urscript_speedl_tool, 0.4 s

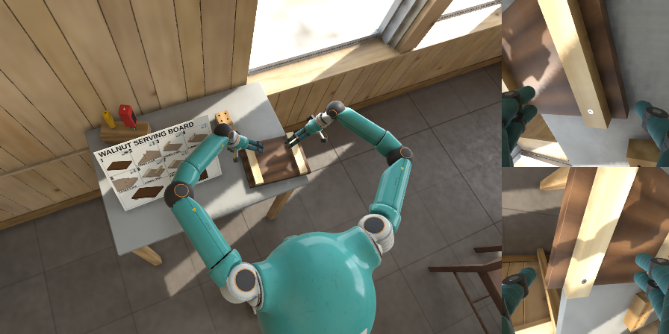R 331 1294 668, -44 89 -12, -71 -43 -56, 110, tips 0 -64 146, 12 63 147, -12 63 147. L 109 1289 604, 45 88 14, -89 44 11, 110, tips 0 64 145, 12 -63 147, -12 -63 147. Base. Camera 1359, 9 92 38, 100 -9 0

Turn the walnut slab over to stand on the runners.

speedl(in_tool([-0.004, 0.024, 0.045, 0.00, 0.00, 0.00]), a=5) # right
rq_move(33) # right
set_thumb([0.000, 0.000, 0.000]) # right
set_index([0.000, 0.000, 0.000]) # right
set_middle([0.000, 0.000, 0.000]) # right
speedl(in_tool([-0.006, -0.010, 0.058, 0.00, 0.00, 0.00]), a=5) # left
rq_move(32) # left
set_thumb([0.000, 0.000, 0.000]) # left
set_index([0.000, 0.000, 0.000]) # left
set_middle([0.000, 0.000, 0.000]) # left
set_base([0.000, 0.000, 0.000])
